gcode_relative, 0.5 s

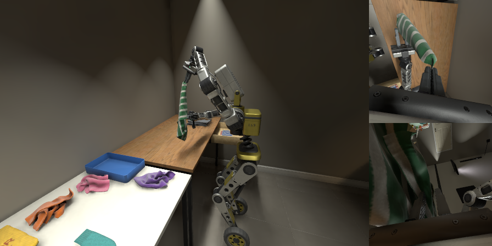R 391 164 1141, 7 96 26, -100 7 0, 22. L 402 108 1394, 45 -17 -88, 83 -27 48, 3. Base. Camera 42 1211 1430, 32 -90 -29, -95 -32 -3

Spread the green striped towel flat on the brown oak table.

T1 G91 G1 X-0.1 Y0.0 Z-0.3 A0.0 B0.0 C0.0 S6.4
T2 G91 G1 X0.0 Y0.0 Z0.0 A0.0 B0.0 C0.0 S0.2
